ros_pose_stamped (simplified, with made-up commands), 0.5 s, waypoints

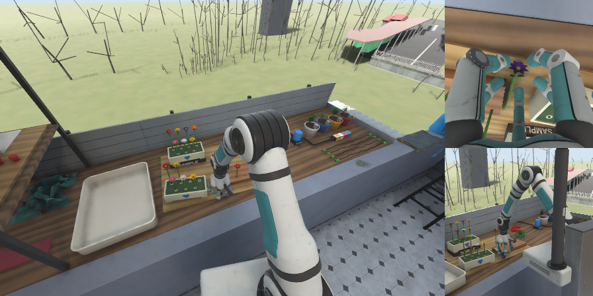R 555 97 71, 5 -1 -100, 57 82 2, 49, tips 0 -33 147, 31 -10 147, 19 26 146, -19 26 147, -32 -10 146. Base. Camera 25 174 864, 73 -12 -67, -16 -99 0
pose: {position: {x: 0.5546, y: 0.0969, z: 0.0712}, orientation: {x: 0.298, y: 0.954, z: 0.004, w: 0.025}}
gripper: {position: 0.0493}
thumb: {thumb_x: 0.0000, thumb_y: -0.0327, thumb_z: 0.1466}
index: {index_x: 0.0314, index_y: -0.0104, index_z: 0.1465}
middle: {middle_x: 0.0194, middle_y: 0.0262, middle_z: 0.1465}
ring: {ring_x: -0.0190, ring_y: 0.0265, ring_z: 0.1466}
little: {little_x: -0.0315, little_y: -0.0101, little_z: 0.1464}
base: {forward: 0.0000, left: 0.0000, turn_left: 0.000}

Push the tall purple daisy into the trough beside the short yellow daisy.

pose: {position: {x: 0.5656, y: 0.0980, z: 0.0717}, orientation: {x: 0.136, y: 0.989, z: 0.011, w: 0.054}}
thumb: {thumb_x: 0.0000, thumb_y: -0.0323, thumb_z: 0.1466}
index: {index_x: 0.0316, index_y: -0.0107, index_z: 0.1465}
middle: {middle_x: 0.0191, middle_y: 0.0258, middle_z: 0.1464}
ring: {ring_x: -0.0187, ring_y: 0.0261, ring_z: 0.1465}
little: {little_x: -0.0317, little_y: -0.0103, little_z: 0.1464}
